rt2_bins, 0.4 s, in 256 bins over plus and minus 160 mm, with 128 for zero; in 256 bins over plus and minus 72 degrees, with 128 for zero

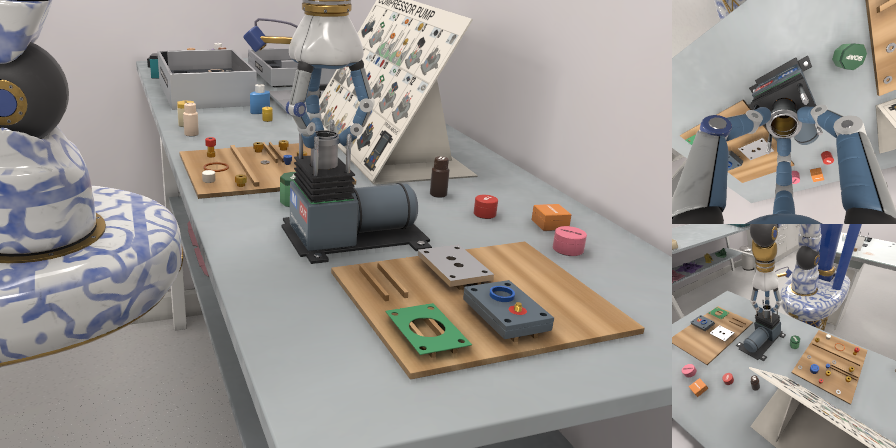R 418 17 149, 1 -1 -100, 83 56 0, 35, tips 0 -25 146, 22 13 146, -22 13 146. Base. Camera 167 -825 406, 28 87 -40, 96 -29 3

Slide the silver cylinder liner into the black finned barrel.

0 128 128 129 128 128 128 218 128 128 128 128 128 128 128 128 128 128 128 128
